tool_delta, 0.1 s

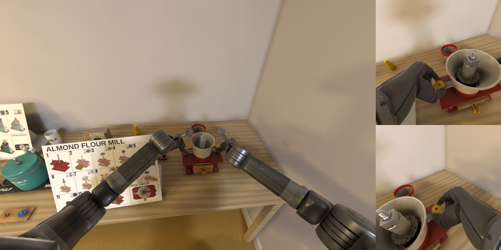R 154 567 522, -45 77 46, 72 0 70, 9, tips 14 32 123, 16 67 125, 7 45 63, -10 43 56, -22 41 51. L -16 566 507, 42 91 7, 17 0 -99, 9, tips 19 -31 123, 15 -65 125, 7 -45 62, -10 -42 56, -22 -42 51. Base. Camera 693, 0 63 78, 100 0 0

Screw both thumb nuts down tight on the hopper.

R500501499495500505491t507537481i508458477m500500500r500501500l501499500 L499499498497500506491t501461480i508540478m500500500r500500500l501501501 B500500500
